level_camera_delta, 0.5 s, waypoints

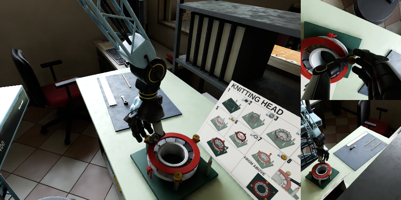R -8 510 501, 0 100 1, -71 -1 70, 19, tips 0 -19 175, 30 14 176, 0 23 179, -30 14 176. Base. Camera 632, 0 57 82, 100 0 0

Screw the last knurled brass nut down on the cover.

R498500500500624500486t500501499i500504500m500493498r500504500 B500500500
